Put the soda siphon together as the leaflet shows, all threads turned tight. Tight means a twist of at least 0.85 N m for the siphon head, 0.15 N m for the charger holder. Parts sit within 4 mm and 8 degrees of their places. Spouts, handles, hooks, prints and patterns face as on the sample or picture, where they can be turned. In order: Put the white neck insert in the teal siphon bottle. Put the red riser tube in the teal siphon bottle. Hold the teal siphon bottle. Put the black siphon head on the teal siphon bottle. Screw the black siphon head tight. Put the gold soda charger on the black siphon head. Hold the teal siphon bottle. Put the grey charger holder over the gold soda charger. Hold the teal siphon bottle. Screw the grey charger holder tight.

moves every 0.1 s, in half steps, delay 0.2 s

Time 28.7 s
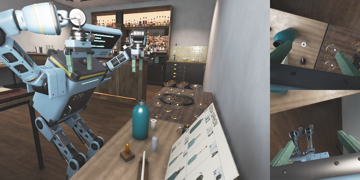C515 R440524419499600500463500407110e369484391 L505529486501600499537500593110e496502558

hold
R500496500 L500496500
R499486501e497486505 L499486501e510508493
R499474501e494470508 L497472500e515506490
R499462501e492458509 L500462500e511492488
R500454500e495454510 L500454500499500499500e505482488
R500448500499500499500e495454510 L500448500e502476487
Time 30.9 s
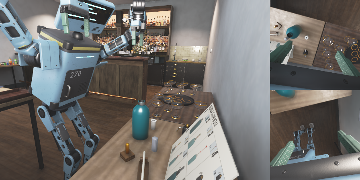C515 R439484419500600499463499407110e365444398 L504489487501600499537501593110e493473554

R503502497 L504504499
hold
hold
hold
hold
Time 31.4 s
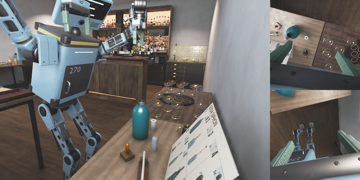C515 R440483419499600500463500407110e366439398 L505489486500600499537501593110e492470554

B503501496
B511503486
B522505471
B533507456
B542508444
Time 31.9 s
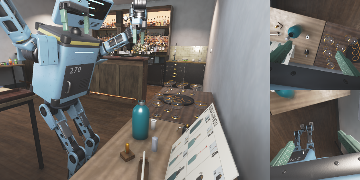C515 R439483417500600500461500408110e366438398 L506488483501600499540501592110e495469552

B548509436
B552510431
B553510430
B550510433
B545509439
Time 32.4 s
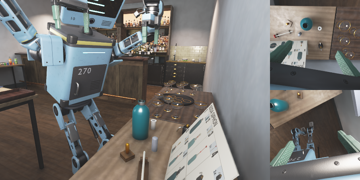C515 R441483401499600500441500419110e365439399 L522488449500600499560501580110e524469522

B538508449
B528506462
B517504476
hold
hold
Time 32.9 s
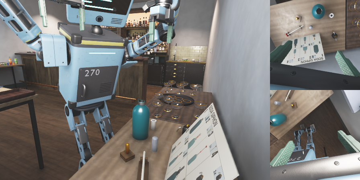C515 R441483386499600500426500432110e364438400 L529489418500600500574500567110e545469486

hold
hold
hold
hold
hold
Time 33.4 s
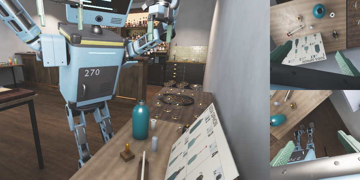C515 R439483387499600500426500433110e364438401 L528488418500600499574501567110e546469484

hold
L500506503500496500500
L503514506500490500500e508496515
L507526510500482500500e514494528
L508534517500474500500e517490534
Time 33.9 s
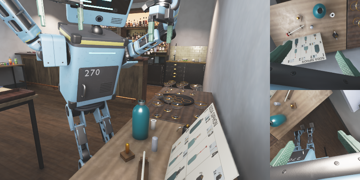C515 R439483386499600500426500433110e364438401 L528489418500600499573501568110e547469484

L509542522500468500500e518488538
L510546523500464500500e516486542
L510550523500464500500e518496538
L510550523500464500500
L510548523500462500500
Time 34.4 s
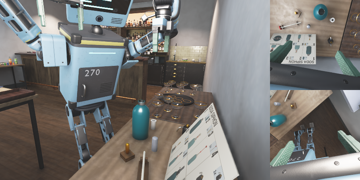C515 R440483386499600500426500433110e364438401 L530500423500600499551500586110e551467493

L510552523500462500500
L507554523500464500500
L506556524500464500460
L506560527500462500460
L503562527500462500460e517516528
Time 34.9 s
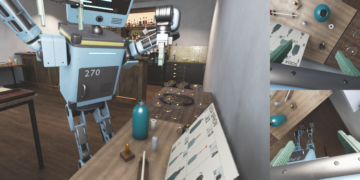C515 R440483386499600500426500433110e364439401 L533515429501600499518501598110e556471501

L501564528500464500463e516516526
L501566528500464500500e514520522
L498572528500462500500e516526521
L497574530500462500500e514526519
L497570530499464501500e512526519
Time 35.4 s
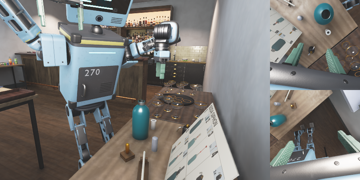C515 R440483386499600500426500433110e364438401 L533533437501600500482501598057e561476508

L495576531500464500500e513528518
L497576530500462500500e511530512
L496574528500462500500e509528510
L497572527500464500500e509530510
R500500500 L497568527500464500500e508530509
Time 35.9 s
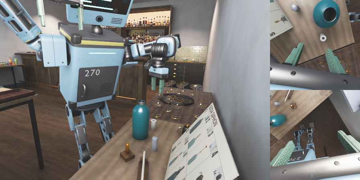C515 R440483386499600500426500433110e364439401 L532554445501600499449501586057e564484513

L499570525500462500500e509532510
L500566524500462500500e507530507
L500566524500464500500e505530506
L500564521500464500500e505530506
L502560520500462500500
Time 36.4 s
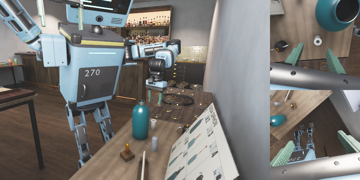C515 R440483386499600500426500433110e364438401 L532573452501600500422501563057e567492515

L502560520500462500500
L502560520500462500500
L503558519500464500500
L503552519500468500500
L501544516500472500500
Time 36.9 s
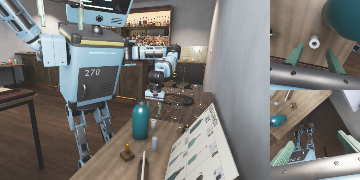C515 R440483386499600500426500433110e364438401 L532590457500600500405500531057e568502517

L501532510500480500500e501514501
L501520507499486499500
L500510503
hold
hold
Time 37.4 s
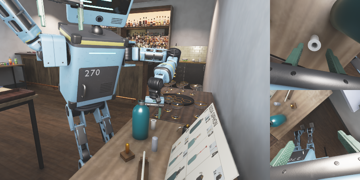C515 R440483386499600500426500433110e364439401 L532599460501600500401501511057e568508518

hold
L501510499501500501500
L503520497501500501491
L503524497501500501500
L500524497
hold
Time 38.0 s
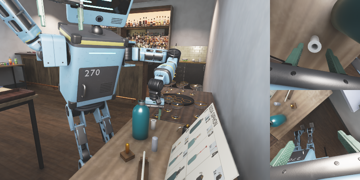C515 R440483386499600500426500433110e364439401 L533601460500600500401500511057e568509517

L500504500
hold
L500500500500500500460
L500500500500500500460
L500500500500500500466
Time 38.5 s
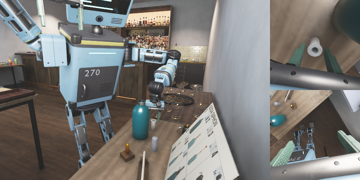C515 R440483386499600500426500433110e364439401 L533605460500600500401500511048e568511516

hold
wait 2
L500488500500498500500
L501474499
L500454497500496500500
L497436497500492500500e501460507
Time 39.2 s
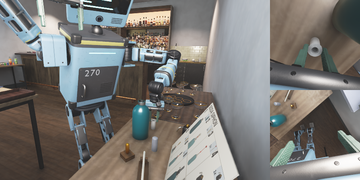C515 R440483386499600500426500433110e364439401 L533604460500600500401500511033e568511517

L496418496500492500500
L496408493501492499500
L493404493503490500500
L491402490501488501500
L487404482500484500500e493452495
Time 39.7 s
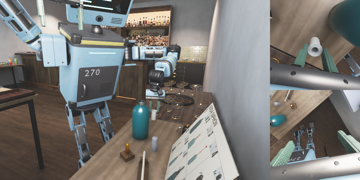C515 R440483386499600500426500433110e364438401 L532585459500600500400500505034e568501520

L482408476500480500500e490450482
L473412470500476500500e486448472
L467416463500474500500
L457426455501470499500
L452444452501470499500
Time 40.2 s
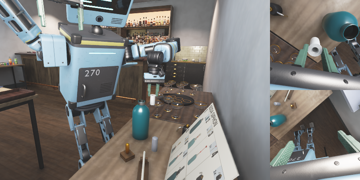C515 R440483386499600500426500433110e364439401 L527559453500600500401500488033e566487518

L450470450500474500500
L453494456500480500500
L464506468500486500500
L477506480499492501500e485492471
L489504491e492494488
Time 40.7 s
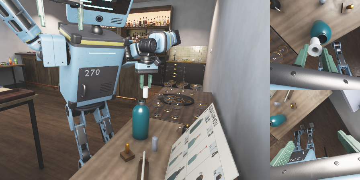C515 R440483386499600500426500433110e364438401 L515547441500600501407500464033e560479501

L497500497
hold
hold
L497508503
L496516504
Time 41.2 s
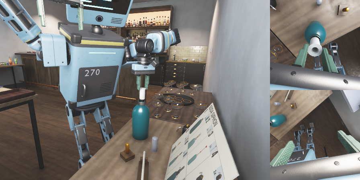C515 R440483386499600500426500433110e364438401 L512547438499600500408500460033e558478498

L497522503
L499526501
L499534501
L500540500
L500542500
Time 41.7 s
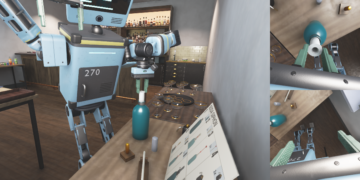C515 R440483386499600500426500433110e364438401 L511553438499600501408500460033e559480497

L500540500
L500532500
L500522500
hold
L500502500
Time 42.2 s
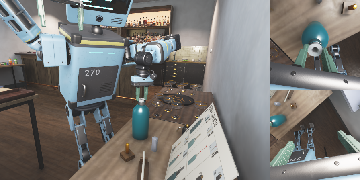C515 R440483386499600500426500433110e364438401 L511563438499600501408500460033e559486495

hold
hold
L500500500500500500522
hold
hold
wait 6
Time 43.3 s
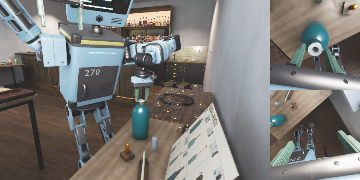C515 R440483386499600500426500433110e364438401 L511564438499600500408500460053e559487494

hold
R499500499
R496502496500502500500
R487504488499504499500
R479506479499508499500
R469508471499512499500
R460514464499514499500
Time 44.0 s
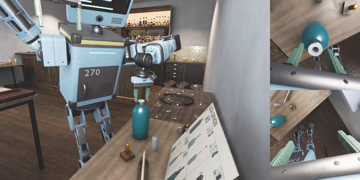C515 R438484384500600500424500435110e363439400 L511564438499600500408500460055e559487494

R451520458497514497500e460524501
R445526453499516499500e456526502
R439532453499520499500
R435540454499520499500
R432552454501520499500e448550493
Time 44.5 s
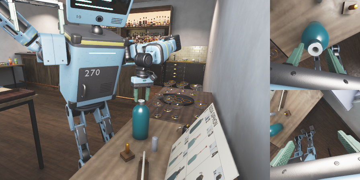C515 R425489373502600498416501446110e353445399 L511564438499600500408500460055e560487494

R432560456501518499500
R436570461503518500500
R442582468506516500500
R452590473506512500500
R463596479507508502500
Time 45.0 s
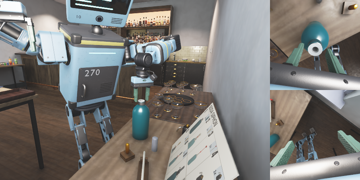C515 R407505361503600500407503462110e339461396 L511564438499600500408500460055e560487494

R475602490508506500500e476582479
R490604498508502500500e484588474
R504604504507498502500e495590470
R516602509505494503500e506586468
R530596516504490502500e513586467 Le497496497
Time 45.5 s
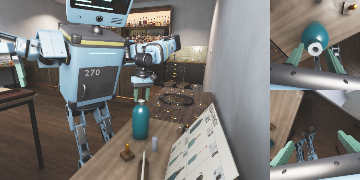C515 R400533358503600507406506468110e330483390 L511564438499600500408500460055e560487494

R540590523504486502500
R549580528501482501500
R555576531500480500500e537568467
R561564532497480500500e541554468
R562554533496480501500e550548466 L500500500
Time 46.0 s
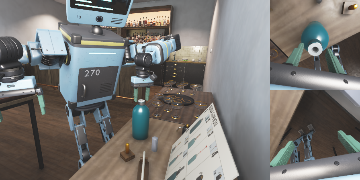C515 R410558364500599511410505456110e335507381 L511564438499600500408500460055e559486494

R560548537496478501500e550544469
R556540536496478498500e547538474
R552530534493480498500e547530477
R546526531493480498500e544526480
R541520528493482498500e541520482
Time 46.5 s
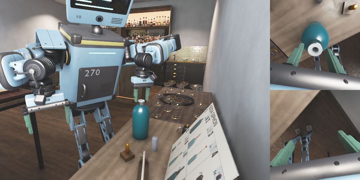C515 R426571374499600507421504439110e349520373 L511564438499600501408500460055e559486494

R535516525493484498500e538514485
R530512522494488500500e532510488
R523508517496490498500e525506491
R516506512499492499500e516504494
R509504508499496499500
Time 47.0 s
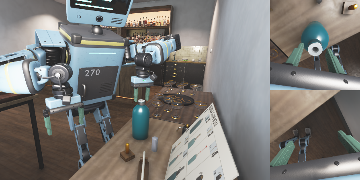C515 R436576381499600501431500427110e360525368 L511564438499600500408500460055e559486494

hold
hold
R512504495500504500500 L500490500500498500519
R525510489501508499500 L503478500503498500500
R545516478503516495500 L514466504505496503500
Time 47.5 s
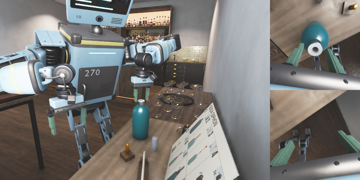C515 R438576383500600500433500426110e362526368 L511564438499600501408500460055e559486494

R564522470503524492500 L529460509508492506500
R579526462502530490500 L554462516511490506500
R587532457503532489460 L574466523515488508500
R589536453505534488460 L585472526519484510500
R588538451504536486460e561526499 L589478525521482511500
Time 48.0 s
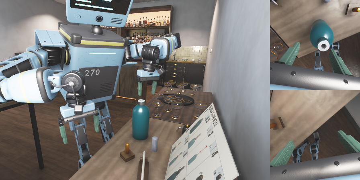C515 R454582375507600502419506441110e373532366 L520554441495600507411499454074e561484500

R586542450502536487466e561524502 L589486525521482511500e510504532
R584542447503534489500 L589492525519482510500
R584540447503534489500 L591494524515486508500
R587540447502534487500 L589496525514490506500
R588538448504536486500 L581494524510492505500
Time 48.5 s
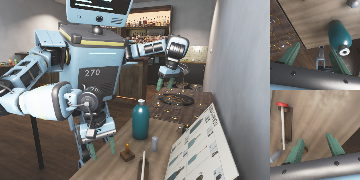C515 R478593362518598502406517471056e390539367 L544549449481596523420499440074e564485511

R586534450504536486500 L565496519507494502500
R579528453502532490500 L547498514504496502500
R569522460502526490500 L529498509503498500500
R548516470500518492500 L514500504
R531510480500512494500
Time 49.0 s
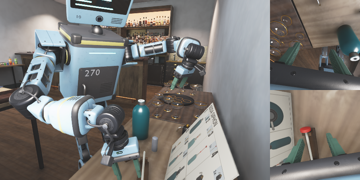C515 R501602349528596499404528502056e411545372 L562548454476593528424500435074e566488515

R515504490
R504500496499502499500
hold
hold
R500512500
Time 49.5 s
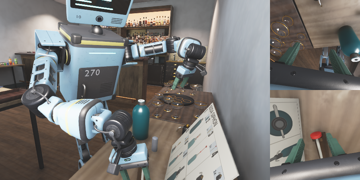C515 R507604345531595497405531509056e419545375 L563548455476593528424500435074e566488515

R501522499499502501491
R506534497e518502508
R511540498e523502511
R509536498
R507526499
